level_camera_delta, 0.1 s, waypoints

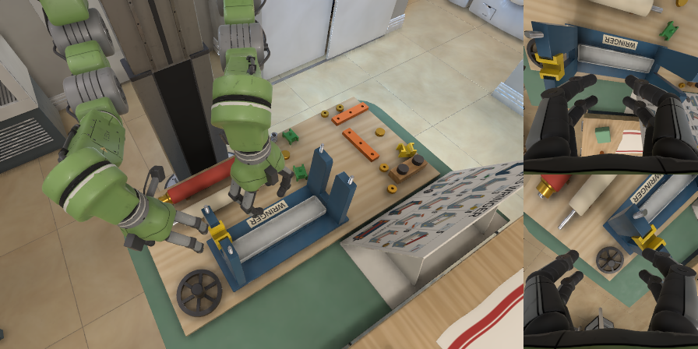R -185 582 241, 19 98 12, 97 -16 -20, 90, tips 18 -53 147, 18 53 146, -18 53 146, -18 -53 146. L -10 551 313, 10 100 1, 75 -8 66, 40, tips 19 28 146, 18 -28 146, -18 -28 146, -18 28 146. Base. Camera 800, -2 83 55, 100 3 0

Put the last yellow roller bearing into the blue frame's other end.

R524506508502500495501t500499501i500500500m500500500r500500500 L548496531501489492501t500500500i500500500m500500500r500500500 B500499500
